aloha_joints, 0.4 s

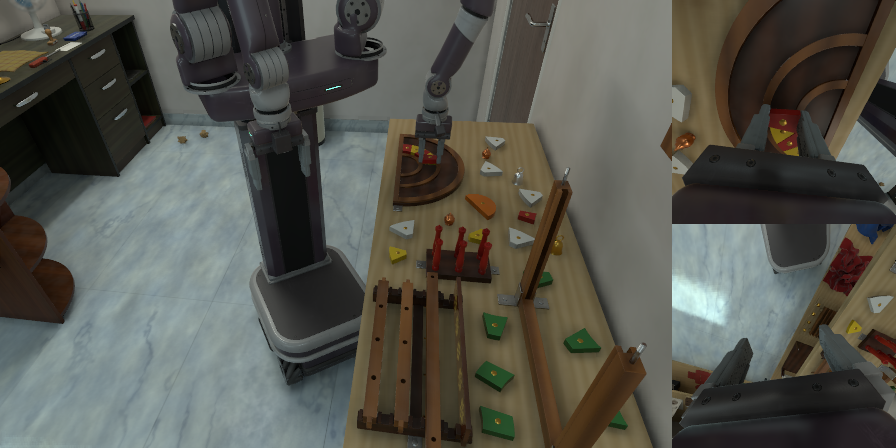R joints -13 9 35 119 0 17 13, 325 -128 232, 0 0 -100, 0 100 0, 94. L joints 55 42 49 111 0 -21 88, 173 354 51, 0 0 -100, -59 -81 0, 40. Torso joints 793. Base. Camera 1078 -322 745, -71 29 -65, 41 91 -4
[0.969, 0.729, 0.847, 1.935, 0.007, -0.368, 1.540, 0.42, -0.224, 0.149, 0.612, 2.079, -0.002, 0.301, 0.226, 1.00, 0.793, 0.000, 0.000, 0.000]

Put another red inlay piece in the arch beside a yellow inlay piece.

[0.970, 0.788, 0.855, 1.880, 0.009, -0.379, 1.570, 0.36, -0.224, 0.149, 0.613, 2.080, -0.002, 0.301, 0.226, 1.00, 0.793, 0.000, 0.000, 0.000]
